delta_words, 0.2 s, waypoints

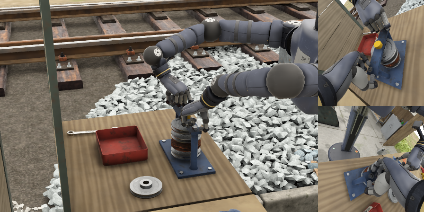R 71 764 1617, 0 100 1, 84 0 -54, 19, tips 17 23 106, 17 70 107, 7 44 74, -10 41 64, -22 39 59. L 117 764 1434, 0 100 -1, 84 -1 -55, 19, tips 17 -23 106, 17 -71 108, 7 -44 74, -10 -41 64, -21 -39 58. Base. Camera 929, 0 42 91, 100 1 0

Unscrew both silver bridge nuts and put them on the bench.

R left 1 away 1 tipnear 1 cw 15 open 1t500500500i500500500m500500500r500500501l500500500 L left 1 up 1 away 1 tipaway 1 cw 16 open 1t500500500i499500500m500500500r500500501l500500501 B500500500
